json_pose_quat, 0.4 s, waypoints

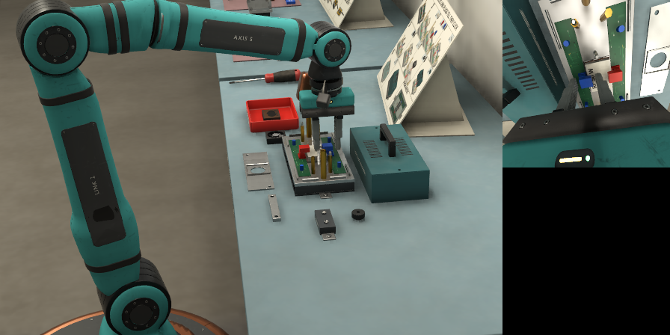R 519 -42 57, 0 0 -100, -94 35 0, 34. Base. Camera -268 -1447 782, 36 83 -43, 91 -42 -5
{"arm": {"position": [0.519, -0.042, 0.057], "rotation": [0.003, 0.569, -0.822, 0.001], "gripper": 0.034}, "base": [0.000, 0.000, 0.000]}

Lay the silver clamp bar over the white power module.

{"arm": {"position": [0.497, -0.054, 0.093], "rotation": [-0.002, 0.566, -0.825, 0.003]}, "base": [0.000, -0.001, 0.000]}
